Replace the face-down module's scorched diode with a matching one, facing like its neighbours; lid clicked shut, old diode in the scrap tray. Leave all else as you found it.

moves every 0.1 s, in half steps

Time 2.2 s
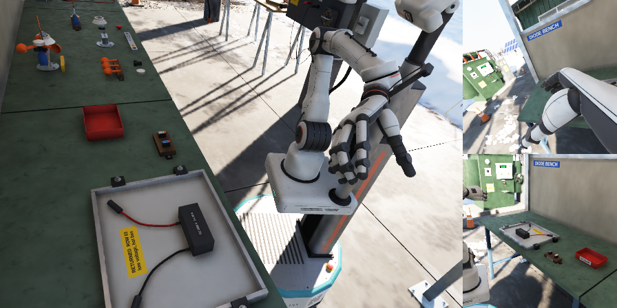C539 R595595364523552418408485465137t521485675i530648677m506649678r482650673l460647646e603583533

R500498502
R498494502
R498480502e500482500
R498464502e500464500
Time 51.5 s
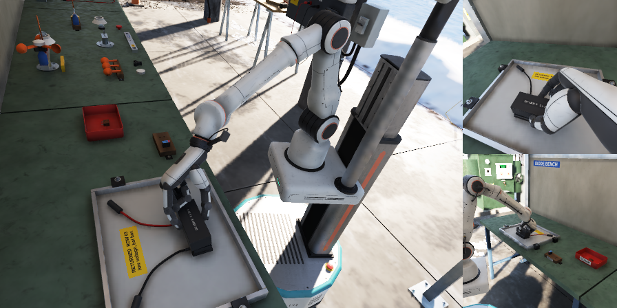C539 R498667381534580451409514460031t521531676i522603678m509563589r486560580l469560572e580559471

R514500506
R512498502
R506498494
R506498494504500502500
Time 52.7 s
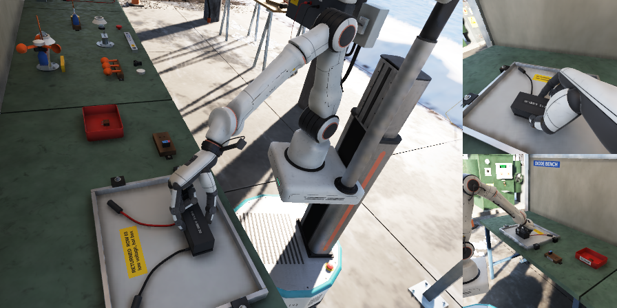C539 R500669381522583449408500460031t521531676i521603678m509563589r486560580l469560572e585557473

hold
R500502502t502531492i504469492m500500502r499500501l501499501
R500508502t504547485i506454484
R500512502t504549483i507452482m500500501r500501500
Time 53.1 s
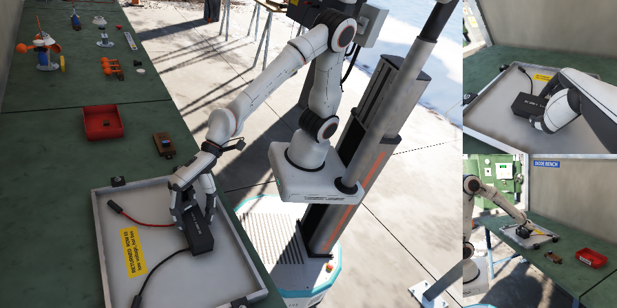C539 R500670380522583449408500460031t521531676i520602677m509563590r485560581l469559573e584557472

R502512502t505550482i508451482r500501499
R502516502t505551482m500501499l500500499
R502520500
R504518494
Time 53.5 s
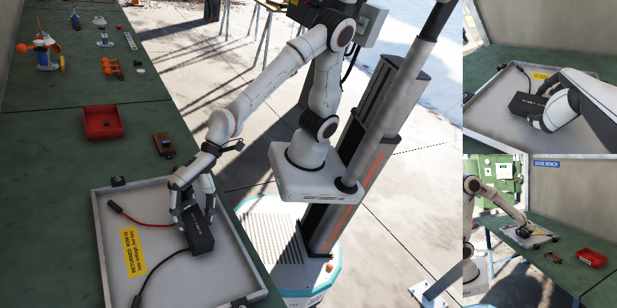C539 R500671382521583449408500462031t528531677i532602678m509564590r486561580l469559572e584557472

R504518492t499551481
hold
R506516490
hold
hold
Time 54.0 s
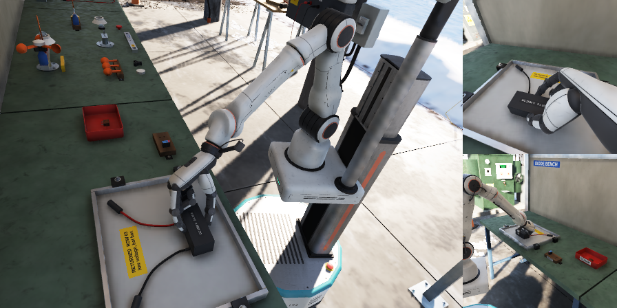C539 R500672382521584450408500462031t529531676i533602678m509564590r486561580l469559572e584557472

R506510490
R506504490
R506500490
R506494490
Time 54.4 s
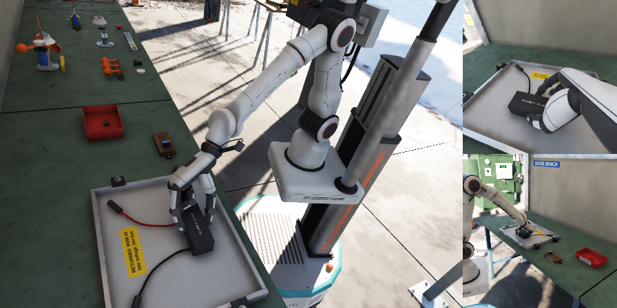C539 R500672382521584450408501462031t528531676i533602678m509564590r486561580l469559572e584557472

hold
hold
R502498500500500500500
hold
